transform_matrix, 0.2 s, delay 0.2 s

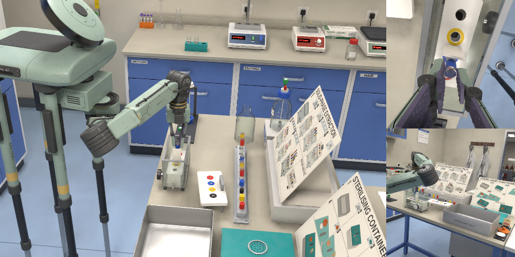R 525 17 150, 0 0 -100, -90 -43 0, 15. Base. Camera 992 -1361 1026, -25 84 -49, 95 30 3
matrix: 0.426 -0.905 -0.002 0.525 -0.905 -0.426 -0.002 0.017 0.001 0.003 -1.000 0.150; gripper: 0.015
base: 0.000 0.000 0.000

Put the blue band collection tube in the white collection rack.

matrix: 0.426 -0.905 -0.001 0.526 -0.905 -0.426 0.000 0.017 -0.001 0.001 -1.000 0.121; gripper: 0.008
